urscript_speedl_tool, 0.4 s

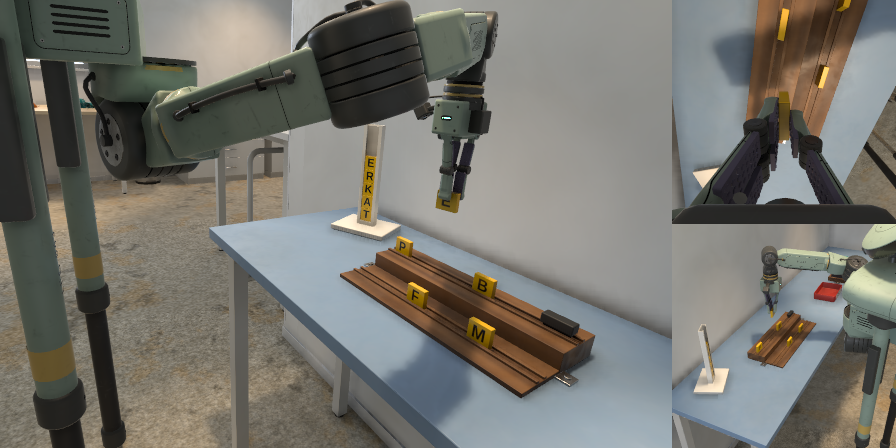R 207 163 720, 0 100 -1, -70 0 -72, 9. Base. Camera 1127, 2 32 95, 100 -6 0

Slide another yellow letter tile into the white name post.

speedl(in_tool([-0.184, -0.105, -0.101, 0.00, -0.01, -0.17]), a=5)
rq_move(254)
set_base([0.000, 0.000, 0.000])
